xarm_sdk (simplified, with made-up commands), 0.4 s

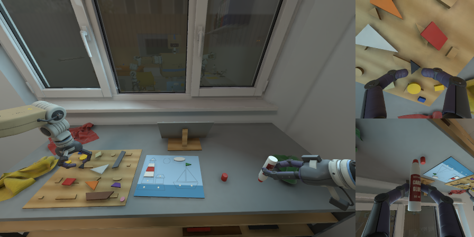R 440 -217 193, 50 48 -72, -68 73 1, 19, tips 0 -17 146, 0 18 146. L 372 598 33, 0 0 -100, -70 72 0, 25, tips 0 21 130, 0 -21 131. Base. Head 14 31. Camera 116 23 548, 83 21 -52, 25 -97 0
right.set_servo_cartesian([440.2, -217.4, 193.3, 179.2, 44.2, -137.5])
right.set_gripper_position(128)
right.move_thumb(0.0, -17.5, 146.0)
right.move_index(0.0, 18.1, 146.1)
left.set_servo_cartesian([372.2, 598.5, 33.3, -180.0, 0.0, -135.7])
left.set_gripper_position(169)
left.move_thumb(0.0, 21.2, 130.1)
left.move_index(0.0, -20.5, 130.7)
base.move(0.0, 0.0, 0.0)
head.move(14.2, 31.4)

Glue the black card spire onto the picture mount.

right.set_servo_cartesian([440.1, -217.2, 193.5, 179.2, 44.3, -137.5])
right.set_gripper_position(24)
right.move_thumb(0.0, 3.7, 136.8)
right.move_index(0.0, -12.8, 130.1)
left.set_servo_cartesian([372.0, 599.5, 15.2, -180.0, 0.3, -135.7])
left.move_thumb(0.0, 21.7, 130.1)
left.move_index(0.0, -20.6, 130.6)
